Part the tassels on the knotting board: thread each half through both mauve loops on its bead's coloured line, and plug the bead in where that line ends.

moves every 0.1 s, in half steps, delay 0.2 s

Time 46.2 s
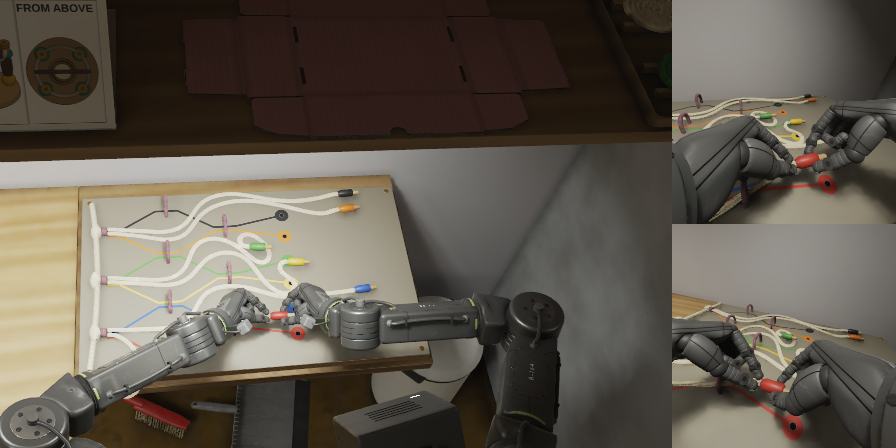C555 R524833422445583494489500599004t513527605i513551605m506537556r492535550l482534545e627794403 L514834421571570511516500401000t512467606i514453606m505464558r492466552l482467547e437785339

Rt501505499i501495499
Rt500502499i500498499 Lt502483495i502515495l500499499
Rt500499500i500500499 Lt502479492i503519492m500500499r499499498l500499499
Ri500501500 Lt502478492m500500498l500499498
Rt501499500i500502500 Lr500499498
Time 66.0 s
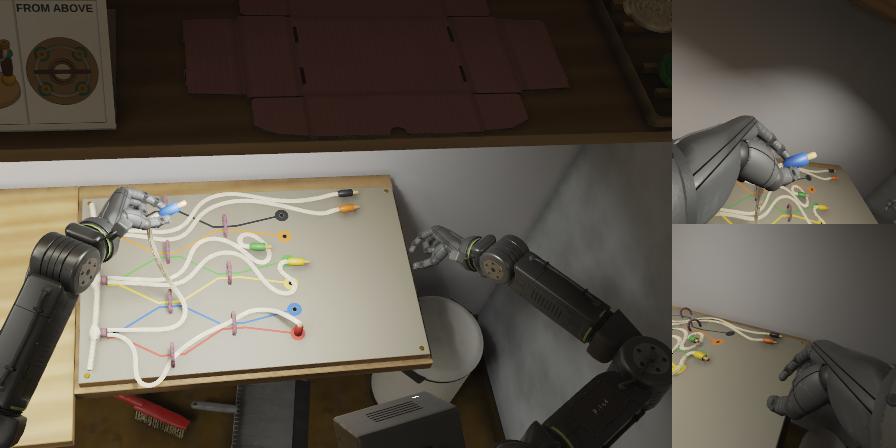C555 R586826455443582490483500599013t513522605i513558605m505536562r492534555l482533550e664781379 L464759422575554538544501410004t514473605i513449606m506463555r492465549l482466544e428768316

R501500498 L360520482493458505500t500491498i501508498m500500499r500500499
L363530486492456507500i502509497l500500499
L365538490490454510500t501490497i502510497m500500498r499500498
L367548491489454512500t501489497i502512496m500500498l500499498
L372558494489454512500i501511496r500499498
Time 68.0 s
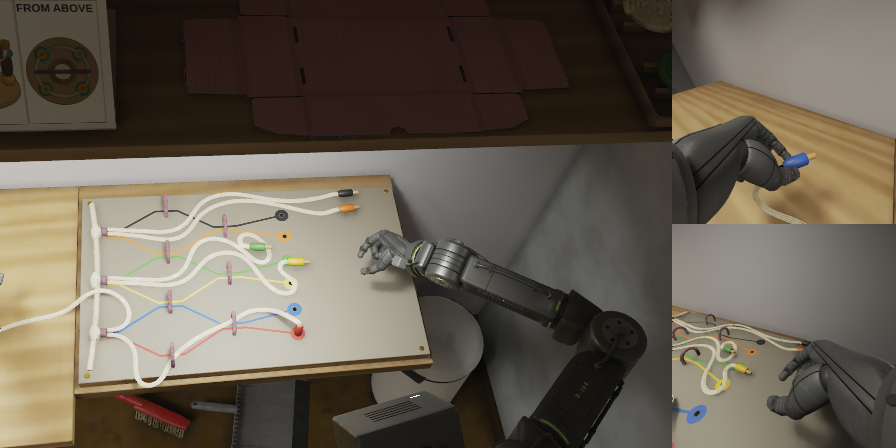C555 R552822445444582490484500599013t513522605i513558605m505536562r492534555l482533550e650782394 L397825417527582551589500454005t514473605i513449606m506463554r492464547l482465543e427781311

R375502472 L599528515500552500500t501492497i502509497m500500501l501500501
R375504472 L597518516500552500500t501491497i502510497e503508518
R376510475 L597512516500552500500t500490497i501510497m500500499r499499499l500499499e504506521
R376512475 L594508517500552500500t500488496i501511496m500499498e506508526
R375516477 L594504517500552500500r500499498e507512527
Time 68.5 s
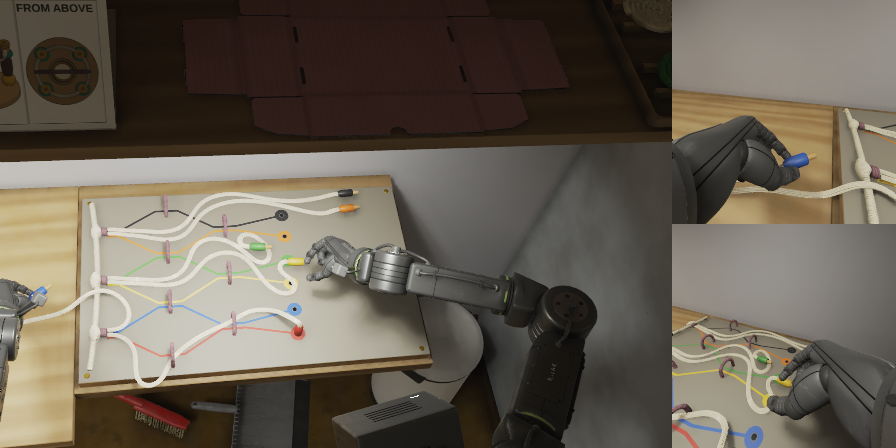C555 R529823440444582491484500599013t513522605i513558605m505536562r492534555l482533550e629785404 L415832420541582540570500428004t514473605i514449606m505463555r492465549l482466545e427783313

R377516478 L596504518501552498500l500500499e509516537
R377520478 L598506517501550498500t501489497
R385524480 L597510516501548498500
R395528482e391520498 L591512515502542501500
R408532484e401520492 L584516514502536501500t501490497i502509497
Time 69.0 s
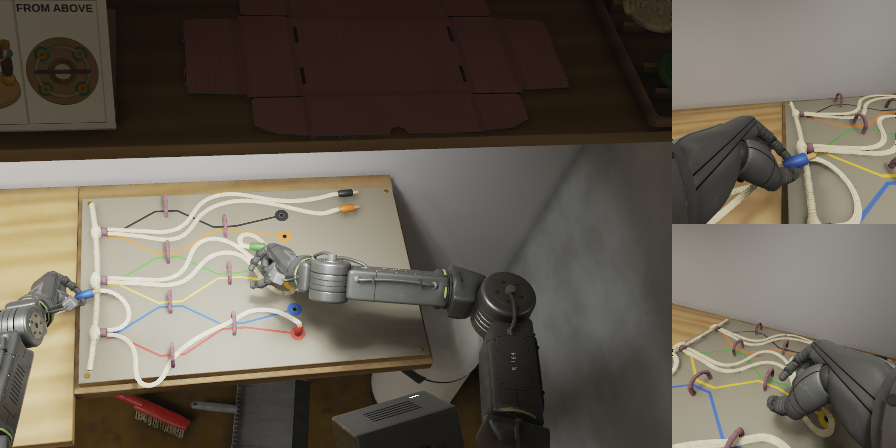C555 R501827435444582491484500599013t513522605i513558605m505536562r492534555l482533550e605789408 L436834424554582522537500407005t514473605i513449605m505462553r492464547l481465543e429786319

R417536485e410518488 L580522513502528501500t501493498i501506498
R425538487 L573528509500520500500t500494499i500505499m500501502r500501502l501501501
R434538487 L566530510500514500500i500505499l501501502
R450530490 L552524506500510500500m500501503r500501502
L533516503t500495498i501506498l500500502
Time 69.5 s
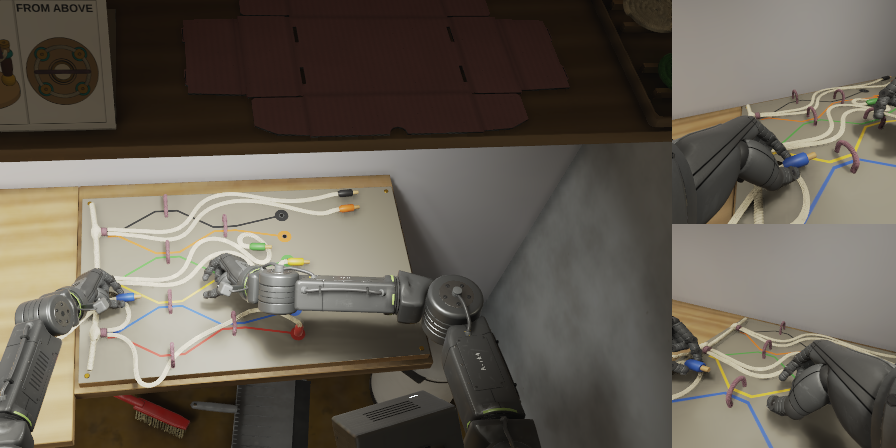C555 R484834433443582491484500599013t513522605i513558605m505536562r492534555l482533550e587793406 L450839426556582512520501402005t514473605i513448606m505463554r492464548l482466543e431790325

R490506497
hold
hold
hold
hold
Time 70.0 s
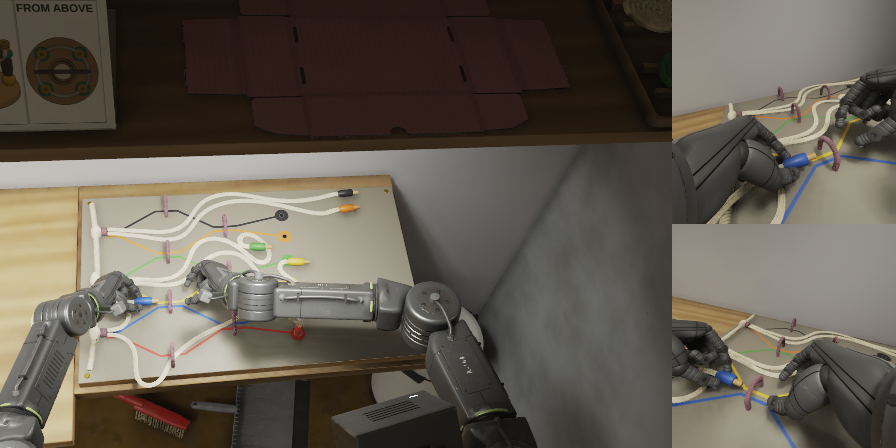C555 R479837432443582491484500599013t513522605i513558605m505536562r492534555l482533550e583794404 L455841427557582510516501401005t514473605i513449605m505463556r492465550l482466546e432791327

hold
R504498500 L503496499
R507498500 L504496500
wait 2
R503498499
L504498498
hold
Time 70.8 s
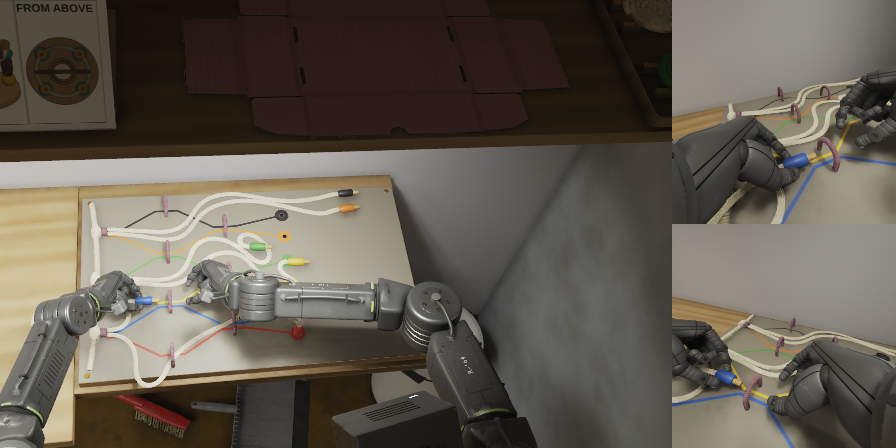C555 R480837432443582491484500599013t513522605i513558605m505536562r492534555l482533550e584794404 L456841427557582510516501401005t514473605i513449605m505463556r492465550l482466546e432791327

L505498499
R496504495 L516498500
R488510493500502500500 L531498502499498502500m500500501r500500501
R480516491500504500500 L544498504499496502500
R477516492500506500500 L550498505499496502500
R477516492500506500500 L550498505499496502500
R479516493500506500500 L548496504
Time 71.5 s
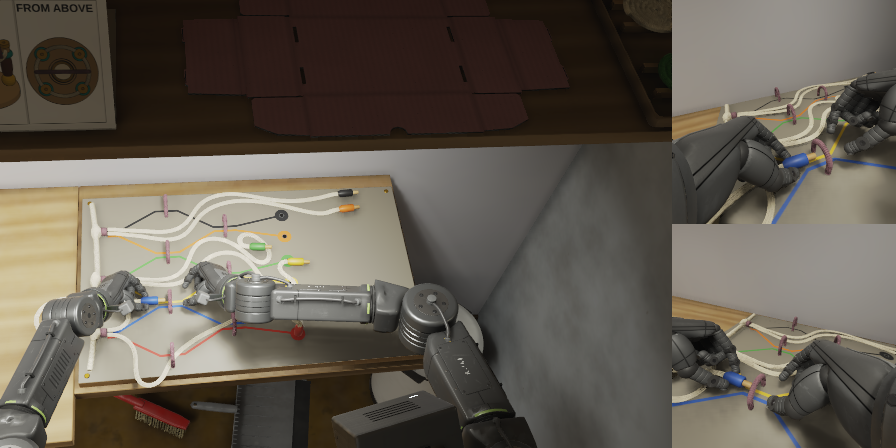C555 R477839431443582492485500599013t513522605i513558605m505536562r492534555l482533550e580796403 L460841428556582510518500402005t514473605i513449605m506463557r492465550l482466546e432790328

L536498502499498502500
R493506496
L510498499
Rt500503500i499499500
Rt501506500i500496500
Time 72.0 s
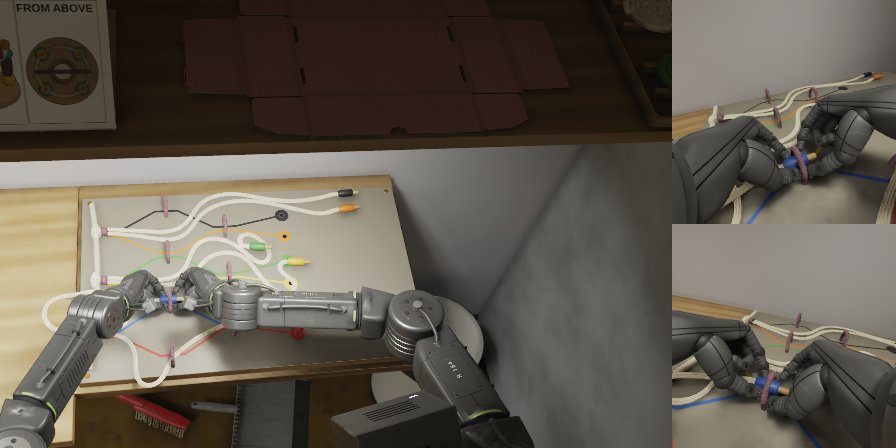C555 R474841430443582493488500599013t512522605i513558605m505536562r492534555l482533550e577797401 L467841429555583511519500402005t513473604i513449605m506463557r492465550l482466546e433789330

Ri500496500
Rt502506500i500495500
Rt501501500i500496500
Ri500495500
hold
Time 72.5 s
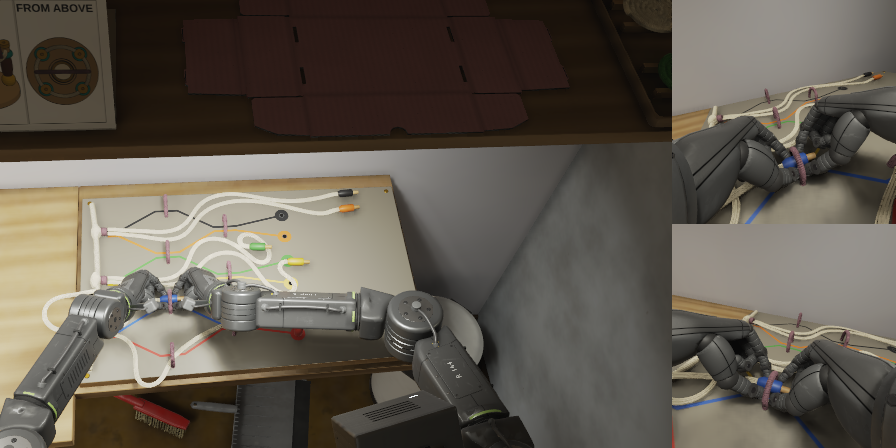C555 R473841430443582493488500599006t512526605i513553605m505536562r492534555l482533550e577797401 L467841429555583511519500402004t513473604i513448605m506463557r492465550l482466546e433789330

Rt501507499i501496499m500500499
Rt501509498i501495498m500500497r500500498l500500498
Rt501510497i501494498
Rt501507498i500495499m500500497r500500497l500500498
Rm500500498l500500498
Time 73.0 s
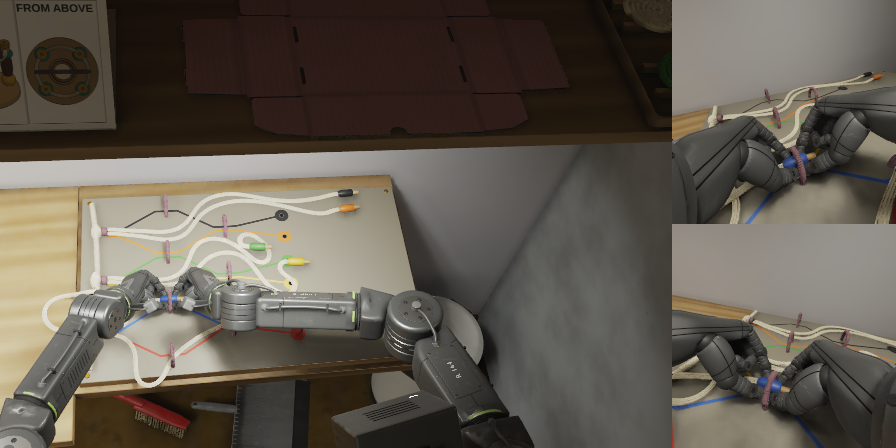C555 R473841430443582493488500599004t512527605i513551605m505537560r492534554l482533549e577797401 L467841429555583511519500402004t513473604i513448605m506463557r492465550l482466546e433789330

Rm500500498
Rr500501499
hold
Lt501497499i500503499
Lt500499500i500501500
Lt500501500i500499500
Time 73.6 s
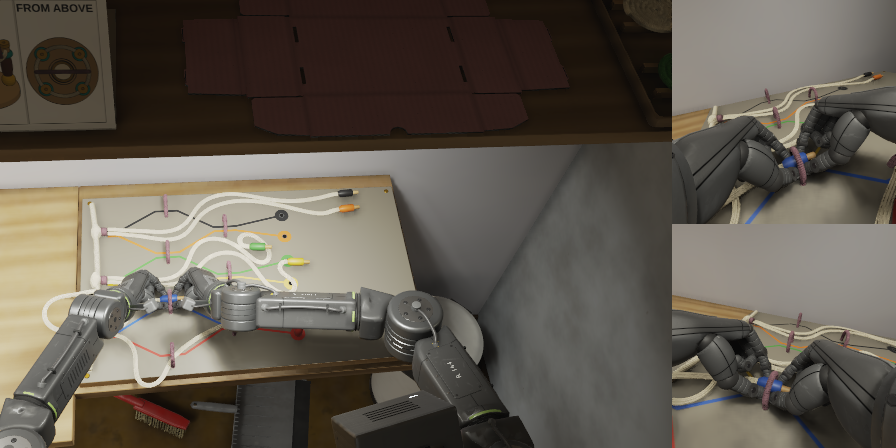C555 R473841430443582493488500599004t512527605i513552606m505537558r492535551l482533546e577797401 L467841429555583511519500402005t513473604i513448605m506463557r492465550l482466546e433789330

Lt500502500i500499500
Lt500503500i500498500
Lt500504500i500497500
Lt500505500i500496499
Lt501506500
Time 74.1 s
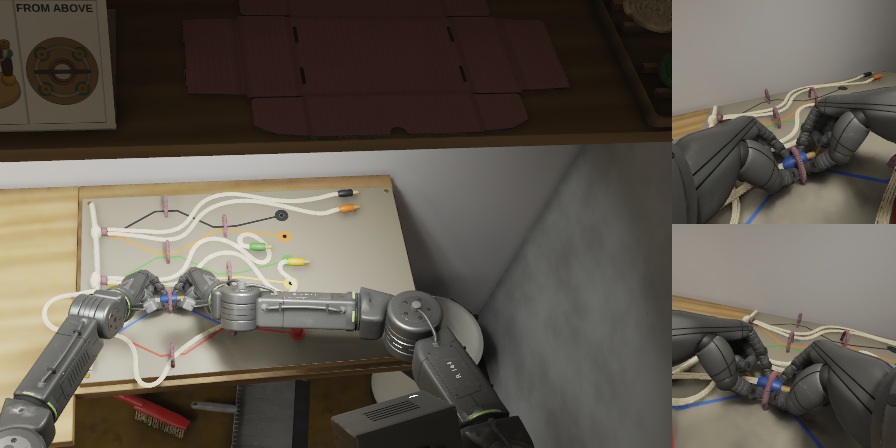C555 R473841430443582493488500599004t512528605i513552606m505537558r492535551l482533546e577797401 L467841429555583511519500402008t513475604i513445606m506463557r492465550l482466546e433789330

Li500498500
Lt501506501i500500501
hold
Lt502506501i500501500
R512498500 L501488498
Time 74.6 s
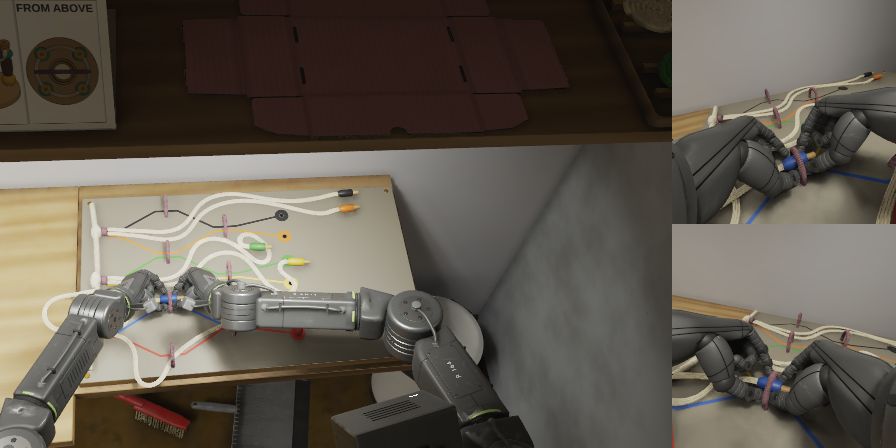C555 R473841430443582493488500599004t512528605i513552606m505537558r492535551l482533546e577797401 L467841429555583511519500402013t512479604i513442606m506463557r492465550l482466546e433789330

R527498501499502502500e523496508 L493468496
R545496505500502504500e542498515 L503450499501502498500t502500501
R559494506500502504500e556498518 L535442504501506498500t500497500m500500501r500500501l500500501e502474513
R566492505500502504500e564500518 L567448511501506498500t499496500m500501503r500500502l500501502
R568488506 L592468513l501501502
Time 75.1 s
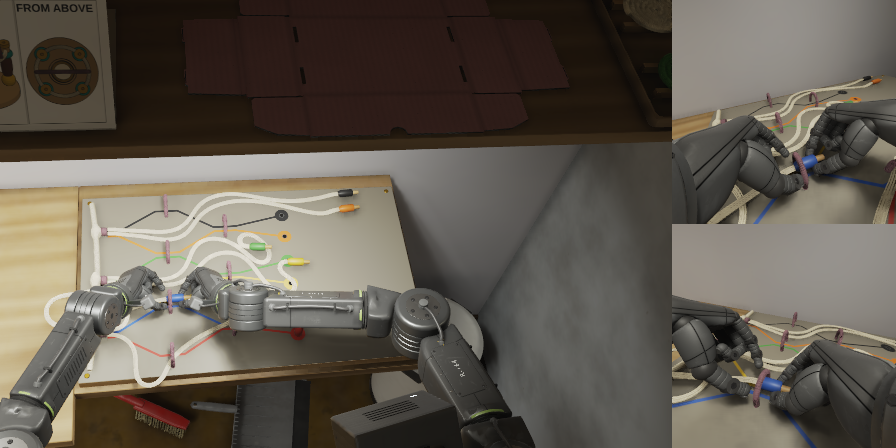C555 R479841431442581494489500599004t512528605i513552606m505537558r492535551l482533546e582797403 L467835429556582510518500402016t515482605i513443605m506463557r492465551l482466546e432786329

R565486507 L590490512500500500500t499498500m500501503r500500502l501501502
R558484508 L573512509500496500500m500500502l500501502
R545486505 L551524504501494498500t499500500r500500502
R529490502 L536532502501492498500l500500501
L523532500m500499501
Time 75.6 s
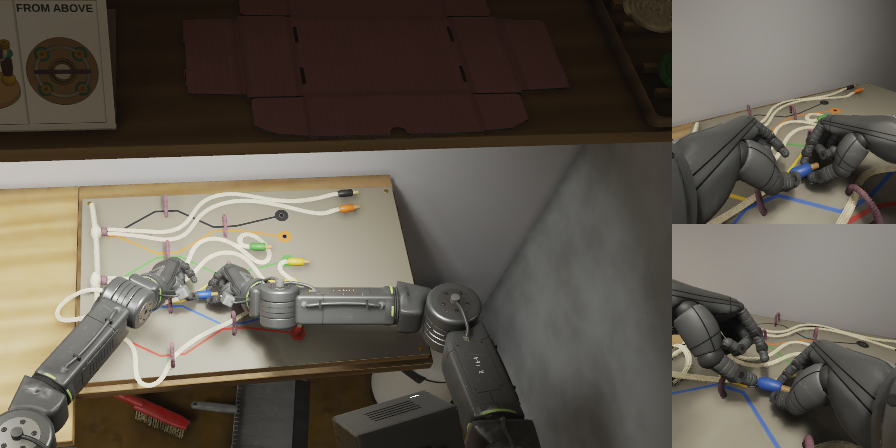C555 R491838433441580494490500599004t512528605i513552606m505537558r492535551l482533546e595796406 L483834432556582511519500402012t513478605i513443605m506464561r492465554l482468549e435784336

L516520500500496500500r500501501
hold
hold
Lt500494500i500505500
hold
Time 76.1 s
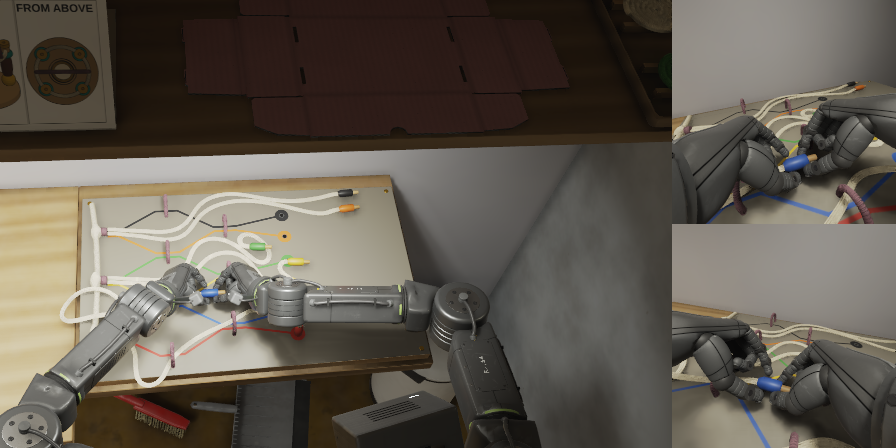C555 R492838433441580494490500600004t512528605i513552606m505537558r492535551l482533546e596796406 L486838432556582512521500402013t513479605i513443605m506464562r492466555l482467550e436786337

Li500505500
Lt500495500i500506500
Rt500505499i501494498 Lt500499500i500503500
Lt501494498i501505498m500500499
Lt501493497i501506497m500500497r500500498l500500498
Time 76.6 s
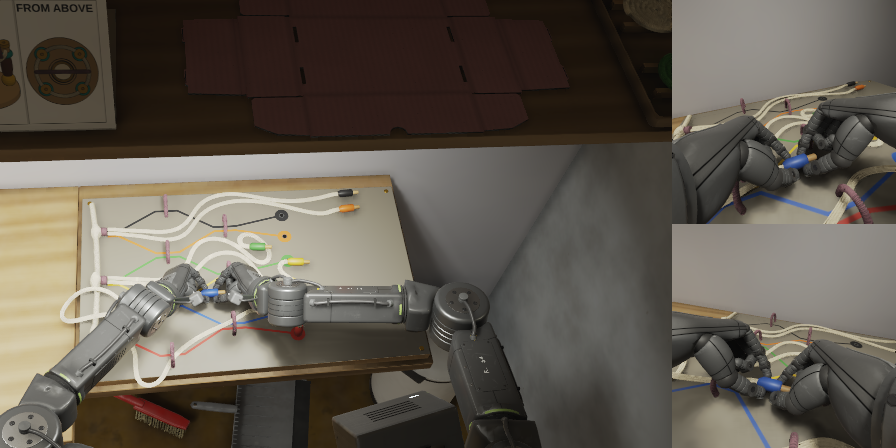C555 R492838433441580494490500600004t512527605i513552606m505537558r492535551l482533546e596796406 L486838432556582512521500402005t512474605i513448606m506463562r492466555l482467550e436786337

Lt501490498i501507498
Lm500500497r500500497l501500498
Lt500492498m500500497l501500498
Li501508498r500500498
hold
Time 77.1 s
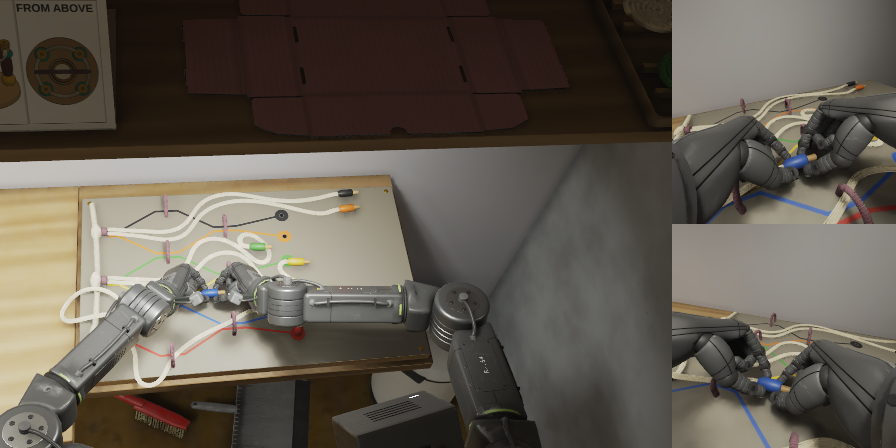C555 R492838433441580494490500600004t512527605i513552606m505537557r492535551l482533546e596796406 L486838432556582512521500402004t512473605i513449606m506463558r492466552l483467547e436786337

Rt501505499i501495499
Rt500502500i500498500 Lt501492498m500500499r499499498l500499499
Rt500499500i500501500
hold
Rt500498500i500502500
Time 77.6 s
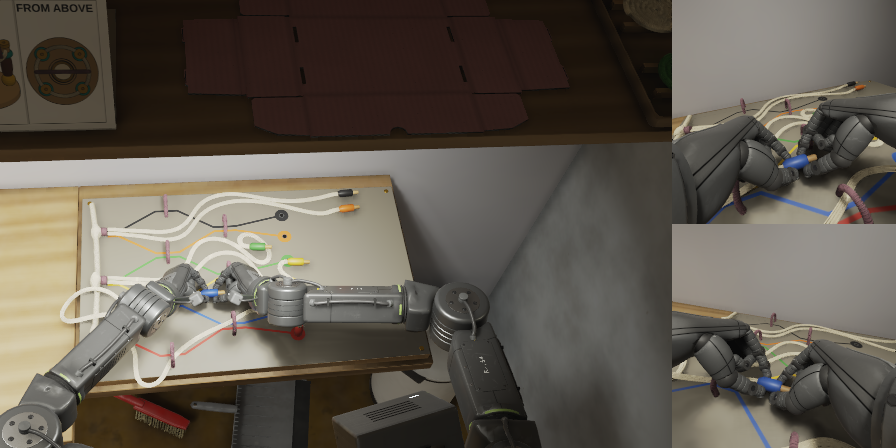C555 R492838433441580494490500599006t512526605i513553606m505537557r492535551l482533546e596796406 L486838432556582512521500402004t512473605i513449606m506463556r491465550l482466545e436786337

Rt500497500i500503500
Rt500495500i499505500m500500501
Ri499503500m500500502r500500502l500500501
Rr500499503l500500502
Rm500500502l500500502
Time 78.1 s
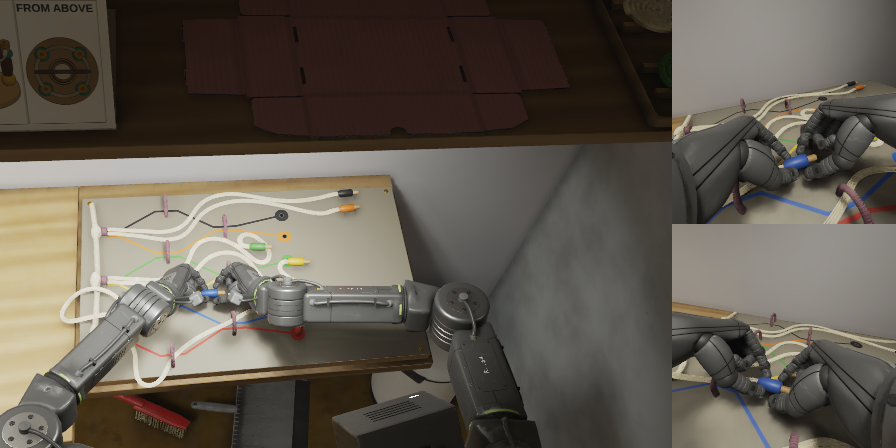C555 R492838433441580494490500599013t512521605i512557606m505537559r492535552l482533547e596796406 L486838432556582512521500402004t512473605i513449606m506463556r491465550l482466545e436786337

Rt501500499m500500502
Rr500500502l500500501
Rm500500502l500500501
Ri500500499l500500501
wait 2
R505496499
R514484499
R527470497
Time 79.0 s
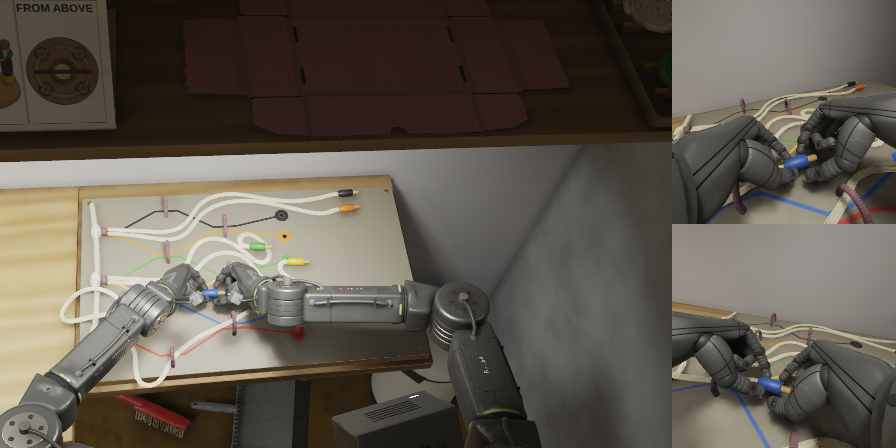C555 R492838433441580494490500599013t513521604i512557605m505536562r492534556l482533549e596796406 L486838432556582512521500402004t512473605i513449606m506463556r491465550l482466545e436786337

R547466483500496500500e547480506
R566472462501494498500e566478505 L503498495
R576490444499490497500 L505502480501498503500
R574508434500490496500 L507504460499498506500
R548526444 L509508443499498511500
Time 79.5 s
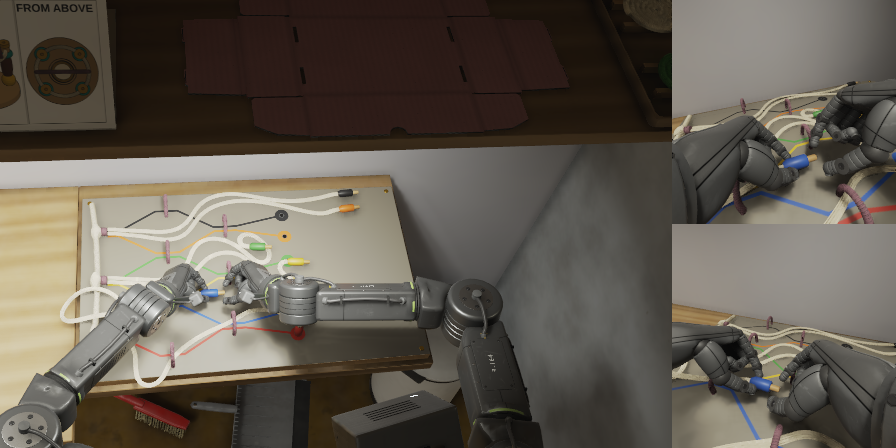C555 R501833429442581493488500599013t513521604i512557605m505536562r492534556l482533550e606793407 L486838432556582512521500402004t512473605i513449606m506463556r491465550l482466545e435785336

R518538464499498497500 L511508433499498511500
R493542480498504499500 L520508440499498511500
R481536489500508500500 L530508455
R483522493500508500500 L542506475
L547504490e512508523
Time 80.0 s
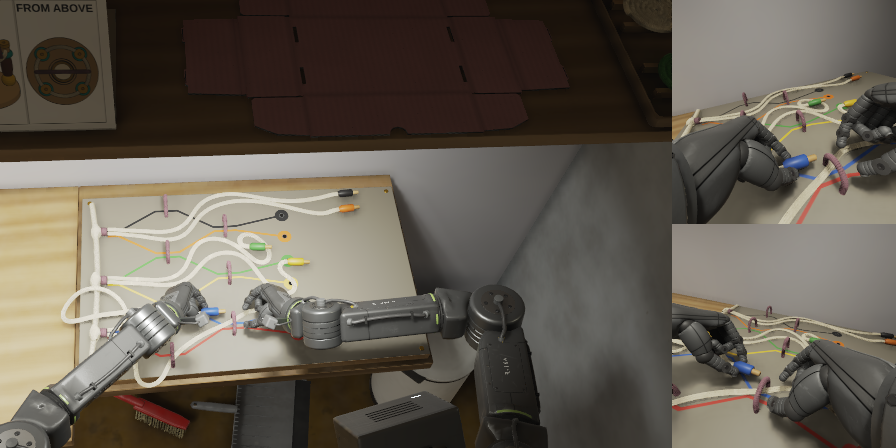C555 R506839422443582492486500599013t513521604i512557605m505536562r492534556l482533550e609798406 L488839421551585512523500403004t512473605i513449606m506463556r491465550l482466545e432786330

L550502501499500502500e512502528
R501500498 L546502503
L535502504
hold
Rt500501501
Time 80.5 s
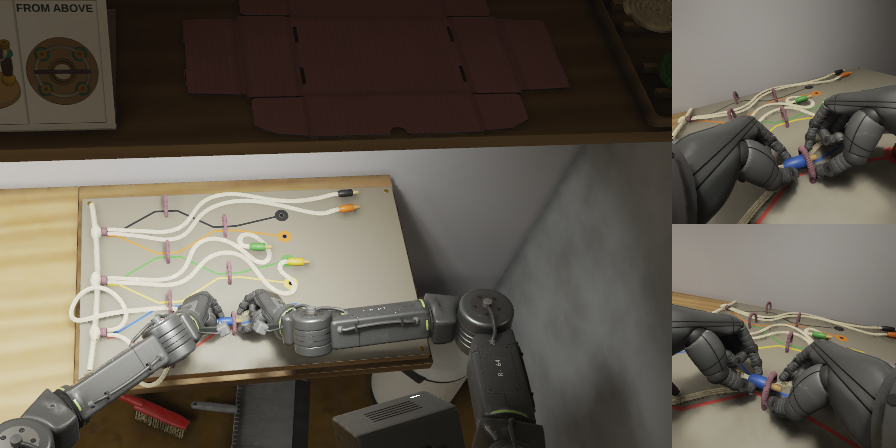C555 R504841422443582494489500599013t512521604i512557605m505536562r492534556l482533550e608799406 L496841420549586512523500403004t512473605i513449606m506463556r491465550l482466545e434788334

Ri500499500 L504498498
Rt500505500i500496500
Rt501506500
Rt501507499i500496500
Rt501505500i501496500
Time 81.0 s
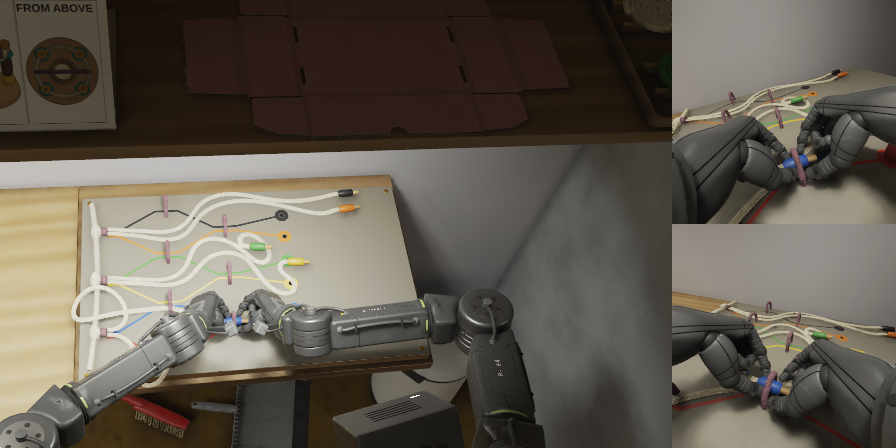C555 R504841421443582493489500599008t512524605i513555605m505536562r492534556l482533550e608799406 L498841420549586512523500403004t512473605i513449606m506463556r491465550l482466545e435788335

Rt501500500i500496500 Lt502492498m500500499
Rt500501500i500499500
Rt501506498i501496498m500500499r500500499
Rt501508498m500500497r500500497l500500498
Rt501508498i501494499l501500498
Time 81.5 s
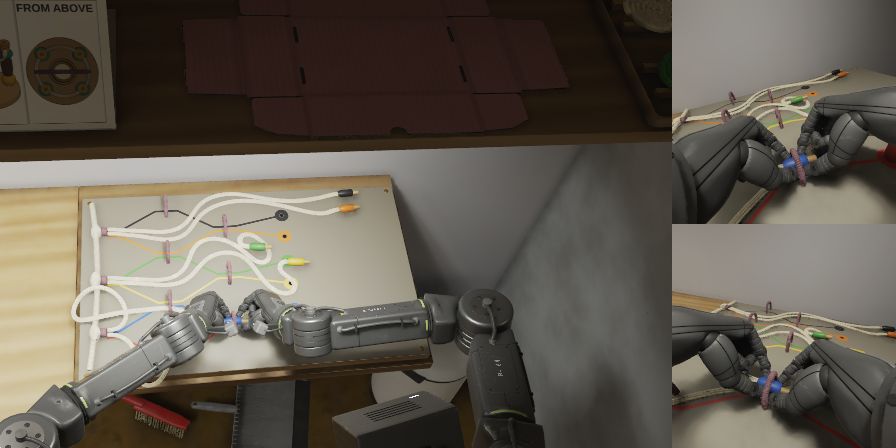C555 R504841421443582494489500599005t512526605i513552605m505536562r492534555l482533550e608799406 L498841420549586512523500403004t512472605i513449606m506463556r491465550l482466545e435788335

Rm500500497
Rm500500497r500500498l501500498
Rr500500498
Rm500500498l500500498
hold
Rr499501499l500501499 Lt501496499i500504499
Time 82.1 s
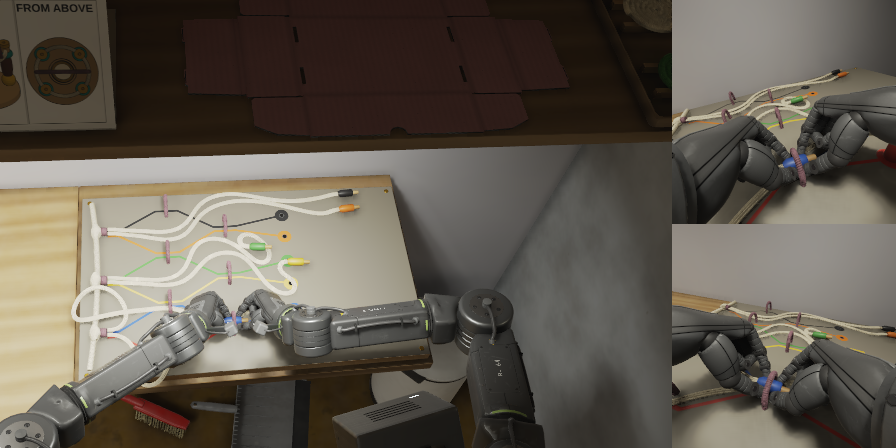C555 R504841421443582494489500599004t512527605i513552606m505537556r492534551l482533546e608799406 L498841420549586512523500403004t512472605i513449606m506463556r491465550l482466545e435788335

Lt500499500i500501500
Lt500501500i500499500
Lt500502500i500499500
Lt500503500i500498500
Lt501504500i500498500
Lt501507500i500495499m500500502r500500502l500500501
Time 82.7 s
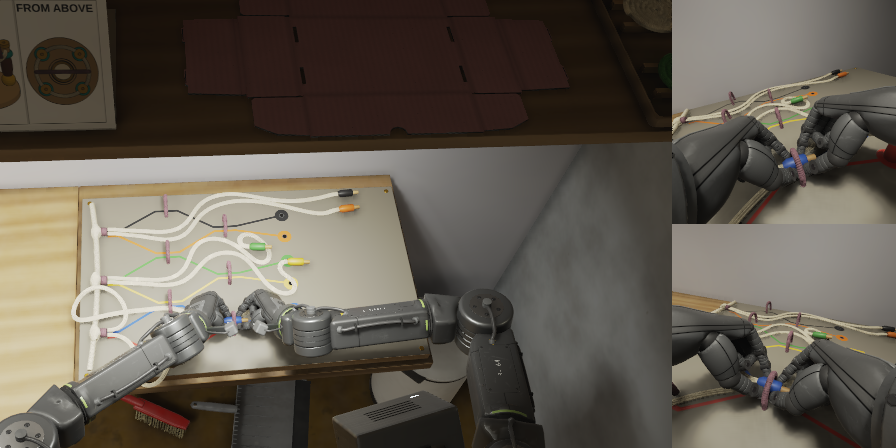C555 R504841422443582494489500599004t513528604i513552606m506537556r491534550l482534545e608799406 L498841420549586512523500403006t512474605i513446606m506463555r491465550l482466545e435788335

Lt501507500i500496499m500499503l500501502
Lt502507500i500498499m500500503
Lm499499503r500500502l501501502
Lt503505500m499500502l501501502
Lt502502500m500500502r500500502l500500501
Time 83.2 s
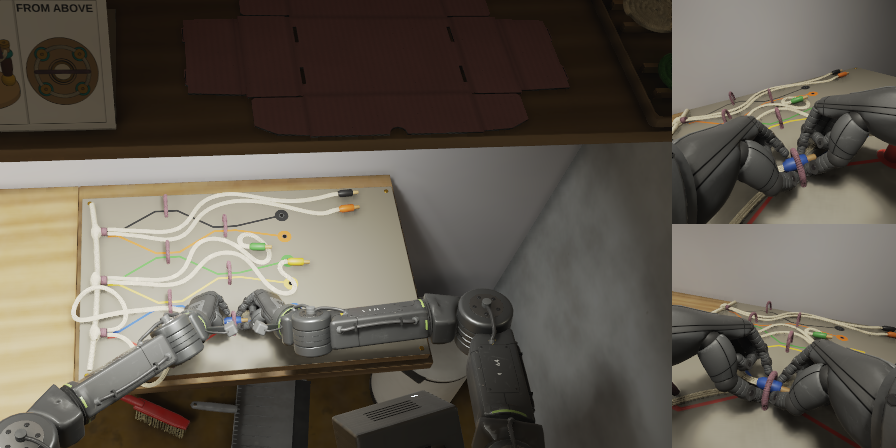C555 R504841421443582494489500599004t513528604i513552606m506537556r491534550l482534545e608799406 L498841420549586512523500403015t512481604i513442605m506463559r491466552l482467547e435788335

R509498500 L498492499r500500502l500500501
R524498502501500498500e520488502 L492476498501502498500t502499500m500500502
R541494505 L493460500502506492500l500500501
R553492507500502496500 L508446507504510481500t500497500r500500501
R558486512 L532450521504512472500t499496500i500504500m500500501
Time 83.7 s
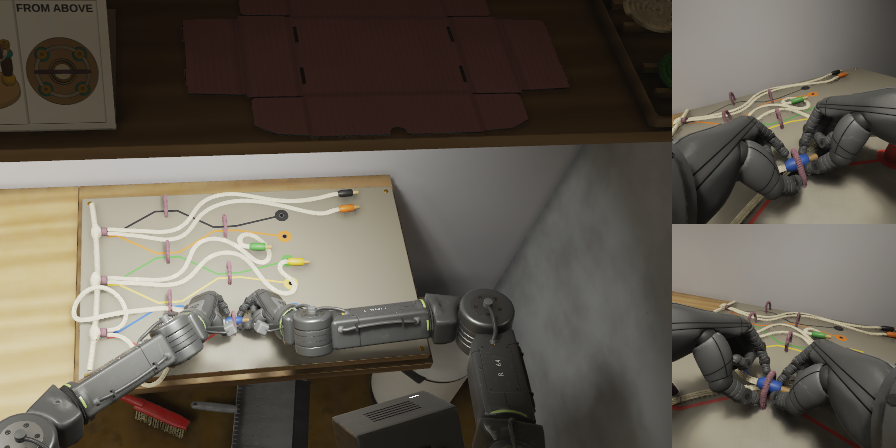C555 R506841422443582494489500599004t513528604i513552606m506537556r491534550l482534545e610798406 L497839420550586512523500403017t514482604i513442605m505463561r491466554l482468549e434786334

R557482521500502496500 L555462536507508467500
R553476528 L569478544507504467500t499496500
R549472531 L566488542504502472500t499497500
R545468530e541470496 L552494530503500479500t500499500i500499500
R540470530 Lt500497499i500504499m500500499r500500499
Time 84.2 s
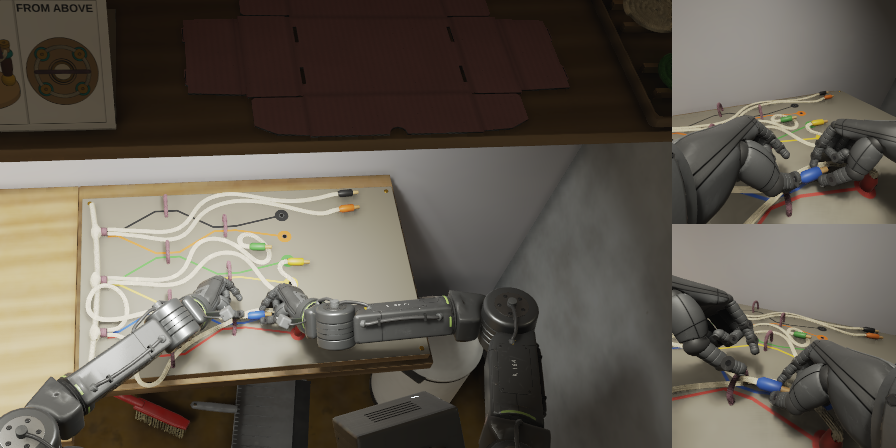C555 R517838426445583495490500600004t513528604i513552606m506537556r491534550l482534545e620794405 L505831426566575511517500401010t513477604i513446605m505463562r491466555l482468550e437787339

R531474522 Lt500500501i500501500m500501500r500501500
R520484514 Lt500499500i500501500
R509492505 Lt500495499i500504499m500500498r500500499l501499499
Lt500499500i500499500m500499500r500500501l501500500
Lt500496499i500503499m500500499r500500499l500500499
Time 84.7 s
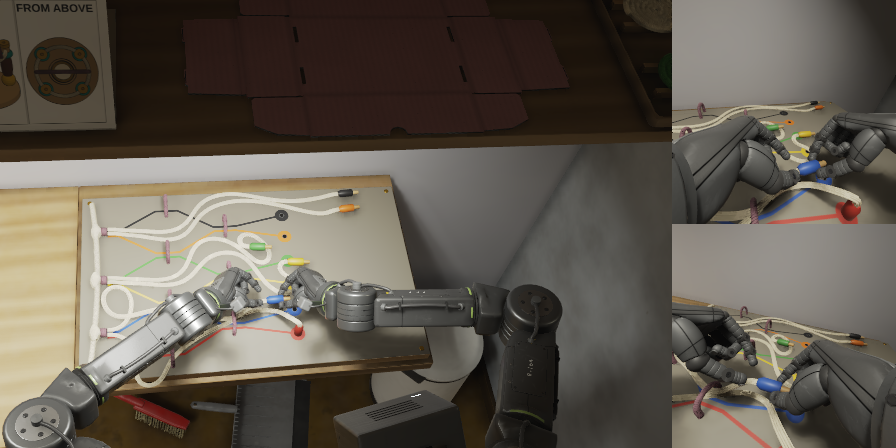C555 R523833431445583494490500599004t513528604i513552606m506537556r491534550l482534545e626790405 L510830429571570512517500401007t513475604i513447605m505464562r492467555l482468550e439789341

L501498498t500501501i500498501m500500501r500500501l500500501
Lt500496499i500504499m500500499r500500499l500500499
Lt500502501i500498501m500500501r500500501l500500501
hold
R499500497
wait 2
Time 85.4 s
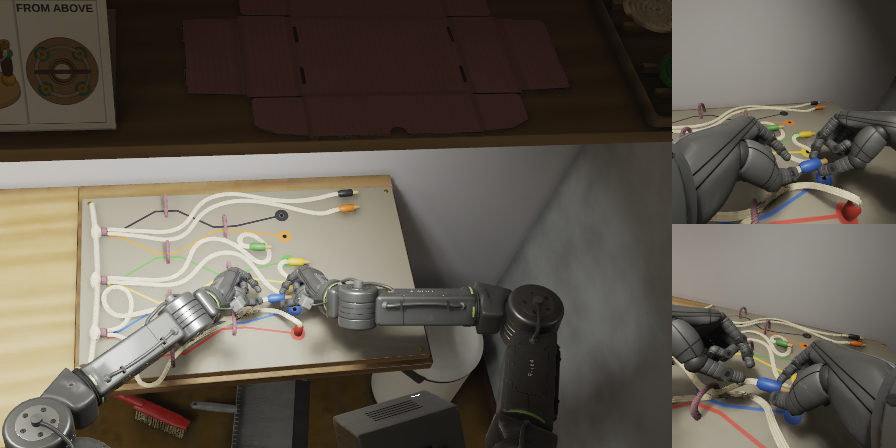C555 R524833431445583495490500600004t513528604i513552606m506537556r491534550l482534545e626790405 L510830429571570512517500401005t513474605i513448605m505464562r492466555l482467550e439789341

hold
L507508500
L512518500
L516526500502502501500
L518526501
L514518499
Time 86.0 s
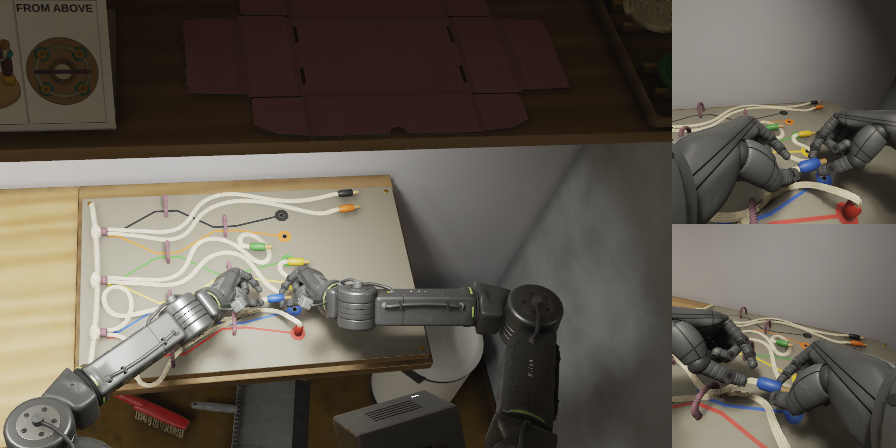C555 R523833431445583495490500600004t513528604i513552606m506537556r491534550l482534545e625790405 L512832430571570512517500401006t513474605i513447605m505464562r492466556l482467550e439791342

hold
hold
Lt500496500i500503500
Lt500494500i500505500
Li500505500
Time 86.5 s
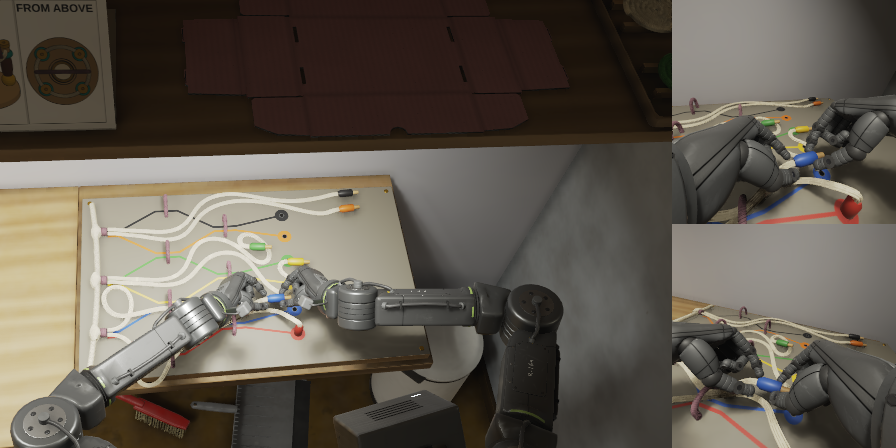C555 R523833431445583494490500600004t513528604i513552606m506537556r491534550l482534545e625790405 L513835430571570512516501401006t513474605i513447605m505464562r492466556l482467550e440792343

Lt500494500i501505500
Lt500495500i501505500
Lt500494499i501506499
Lt500492499i501507498
Lt500493499i501506499
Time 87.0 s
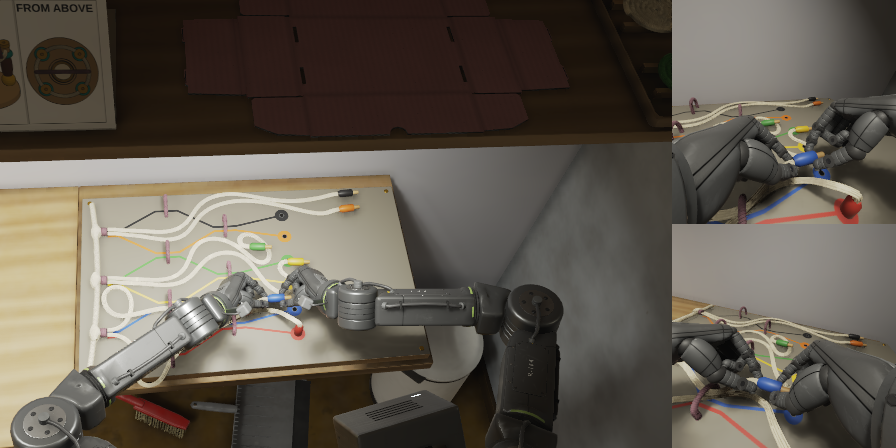C555 R523833431445583495490500600004t513528604i513552606m506537556r491534550l482534545e625790405 L513835430571570512516501401000t513469606i514452606m505464562r492466556l482467550e440792343

Lt500491497i501508497m500500499r500500499l501500499
Li501510497m500500498r500500498l501500498
Lt500490497m500500497r500500497
Lm500500497l500500498
Lr500500498
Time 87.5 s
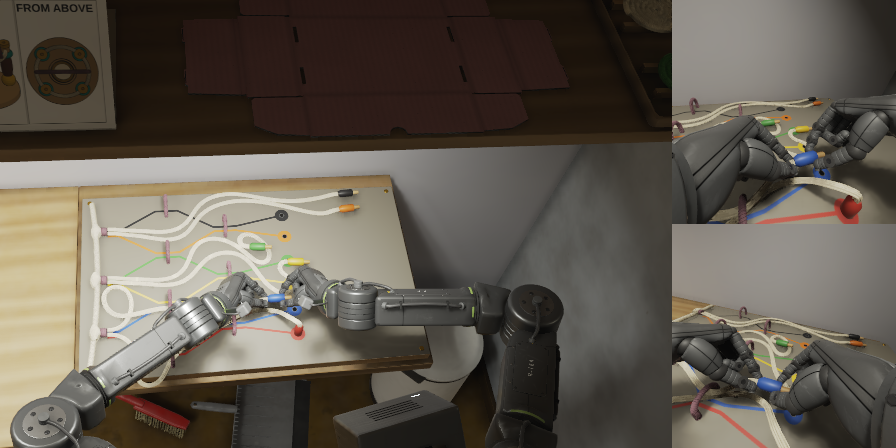C555 R523833431445583495490500600004t513528604i513552606m506537556r491534550l482534545e625790405 L513835430571570512516501401000t512468606i513453606m505463561r492466554l482467549e440792343

Lt501490497m500500498r500499498l500499499
Ll500499499
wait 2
Rt500504499i500496499 Lt501489497i502510497l500500499
Rt500501500i500499500 Lt501488496i502511496m500500499r500500499
Rt500499500i500501500 Lr500499498l500500499
